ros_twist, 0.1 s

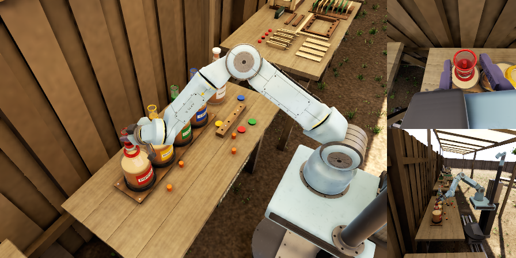R 719 302 328, 85 19 -50, 22 -97 1, 49. Base. Camera 146 667 1050, 39 -55 -74, -83 -56 -3

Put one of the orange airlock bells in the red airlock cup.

twist: {linear: {x: -0.070, y: -0.019, z: 0.027}, angular: {x: 0.00, y: 0.00, z: 0.00}}
gripper: {position: 0.049}
cmd_vel: {linear: {x: 0.000, y: 0.000}, angular: {z: 0.00}}
